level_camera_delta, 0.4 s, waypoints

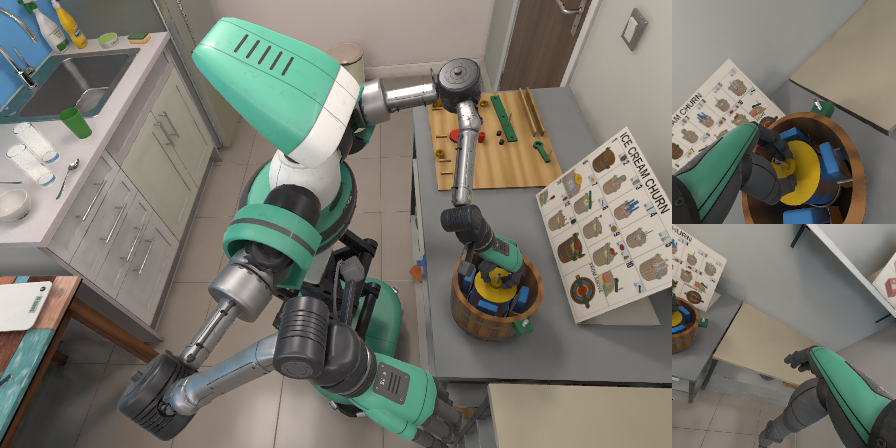R 22 573 126, 0 100 0, 94 0 -33, 96, tips 15 -12 123, 21 106 124, 4 106 125, -13 107 122, -28 104 102. L 271 853 441, 0 100 -2, -97 1 25, 21, tips 14 -27 124, 24 -64 125, 6 -62 125, -10 -43 56, -22 -41 51. Base. Camera 1004, -10 80 60, 99 13 0

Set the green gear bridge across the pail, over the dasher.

R500500500t500500500 L500447501500500500510t501503500i500494500m500493501r500502508l500502508 B500500500
